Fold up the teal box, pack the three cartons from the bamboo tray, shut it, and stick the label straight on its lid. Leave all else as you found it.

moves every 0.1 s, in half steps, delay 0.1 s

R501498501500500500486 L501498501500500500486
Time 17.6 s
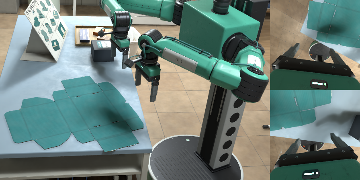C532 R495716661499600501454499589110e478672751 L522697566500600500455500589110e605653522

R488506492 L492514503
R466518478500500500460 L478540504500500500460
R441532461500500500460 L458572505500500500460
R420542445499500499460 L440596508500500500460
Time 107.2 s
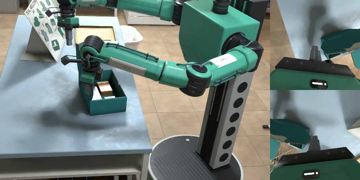C532 R437698662507597477432522570000e478670753 L468699566492597523514478597000e564664544

hold
hold
R512504489 L504506520
R522510479 L508510536
R529508483 L516508533501500499500
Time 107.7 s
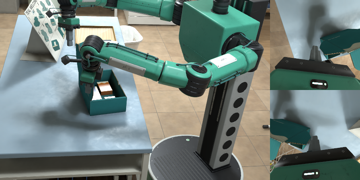C532 R438699661507597477432522570000e478670753 L468700568492597523514478597000e564664544

R531500495 L522500520
R530496503 L526498513
R526496507 L526498510
R522498506 L523498507e511498491
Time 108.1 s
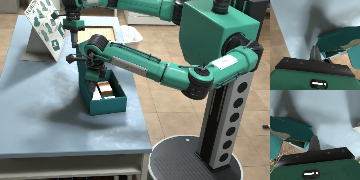C532 R444700660507597477432522570000e478671754 L472701573493597523513478597000e566666542

R521498503 L520498507500498500500
R526498504501512496500 L523498510500486497500
R533498505502528491500 L529498515502472491500
R543498500507538480500 L535498524506460478500
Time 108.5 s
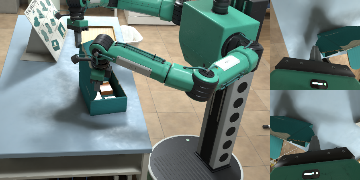C532 R448700661507597477437522575000e479671756 L476701574493597523506478597000e570665539

R552498493512544468500 L537498533510456468500
R554498481515540465500 L532498545509462463500
R554500473516534464500e489496461 L527498554509468463500e468496527
R548502465514520464500e486498450 L517502556509482465500e461496535
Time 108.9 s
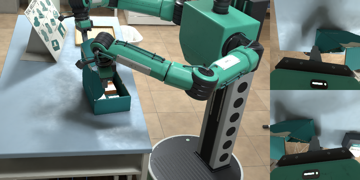C532 R459699660522596483467524591000e479671755 L484700581508596527472476593000e569665539

R542502457510508468500 L506504556510494468500e453506544
R531502453505500480500 L496502555507498480500e454506542
R522500455502500491500 L492500551504500490500
R514498469 L495496530
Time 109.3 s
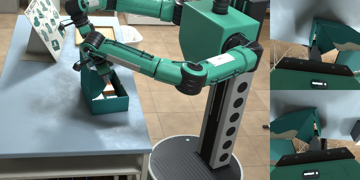C532 R466700651539591487477523595000e477671745 L484701592524591533462478590000e561664546

R508498488500500500500 L499498513
hold
hold
R517508508 L519506506501500501500
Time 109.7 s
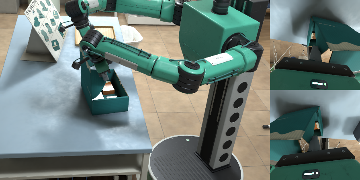C532 R467700649539591488477522595000e476671741 L483701595525591533463478590000e559664549

R533518514499500499500 L535518512
R540528515 L542528513
R537534512499500501500 L537534512500500503500
R530538511495500514500 L532538510497500516500
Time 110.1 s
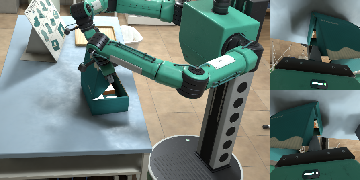C532 R473705651539591487477523595000e477673745 L490706597524591533463477590000e563667545

R523536507492500527500 L524538506492500527500
R520540505489500533500 L520542505489500533500
R516542503488500535500 L516544503489500533500
R513540504489500533500e509504532 L513542504489500533500e539512471
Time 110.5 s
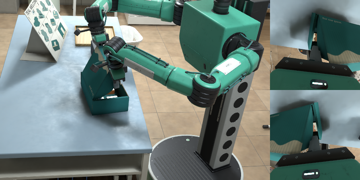C532 R478712653519596480472525593000e478676753 L495713598503596527468475592000e572670537

R510540504489500533500 L509542502489498533500
R509536502490500532500 L509538502490500532500
R509530502492500527500 L508530500492500527500
R505516507495500517500 L511504491494500516500
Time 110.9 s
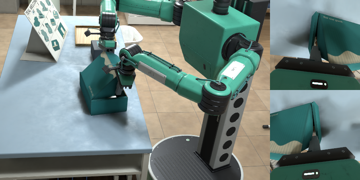C532 R479720654495596473466524591000e481677761 L497721599479596520475475594000e581673530

R501504511 L514476478496504504500
R499500510 L516444474491530498500
R502500504 L514426475484560494500e492458506
L512418484480582490500e474450517
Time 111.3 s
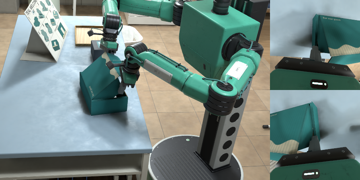C532 R479722655490595471465524591000e482678763 L499714594478596517489480597000e585671528

L509414492478596488520e465450525
L507418504482600487500e452456535
L504422517486602485540e442460544
L493450544493602483540e427472558
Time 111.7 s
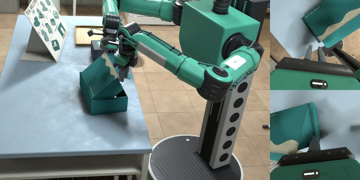C532 R479722655490595471465524591000e482678764 L501697593497599512555492583030e579661533

L484476569498600482540e420464571
L477500579499574486539e427470572
L477508579501548493500
L484528563501522496500
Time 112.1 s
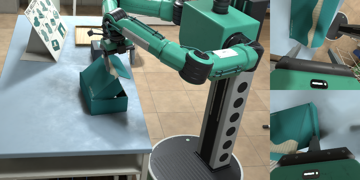C532 R479722655490595471465524591000e482678763 L497692606514599506591485539099e564653546

L491542543500506500500
L497544524
L499536513
L500518503
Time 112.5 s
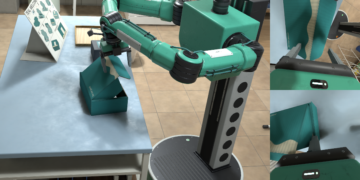C532 R479722655490595471465524591000e482678764 L494701616516599505594483530099e557657553

L501506501
hold
hold
L495508493501500499489
L488518489501500499474
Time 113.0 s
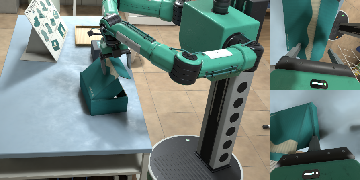C532 R479722655490595471465524591000e482678764 L494703617516599505594483530099e556659553

L487524491496500513500e505500494
L491524495489500530487e517496481
L498522496487500542500e524498473
L500522497485500543490e525502472
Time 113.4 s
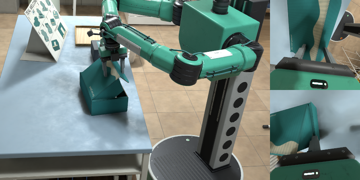C532 R479722655490595471465524591000e482678763 L491707615506600502595494530063e558659551

L496518496487500542500e523496477
L494516497488500537494e517502481
L499516499490500532500e513506485
L503518500492500527500e511506488
